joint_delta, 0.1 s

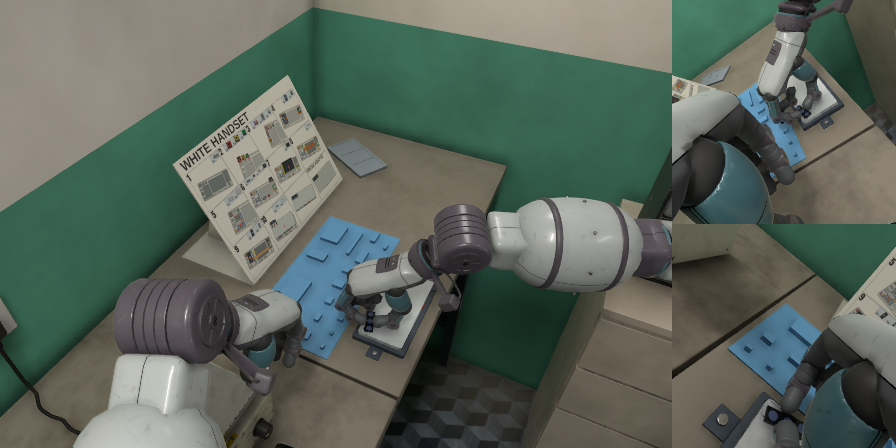R joints 17 66 -2 120 53 -54 18, 603 -423 18, 6 1 -100, 97 23 7, 1, tips 24 42 134, 27 72 137, 9 54 92. L joints 81 11 -52 98 70 -85 -20, 641 -190 154, 0 0 -100, -2 100 0, 30, tips 21 -33 153, 30 -83 155, 6 -83 154. Torso joints 464. Base. Camera 368 145 786, 35 -66 -66, -88 -47 0

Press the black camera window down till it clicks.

R500500500500500500500499t500504497i500497497m500499496 Lt500500500i500500500m500500500 B500500500
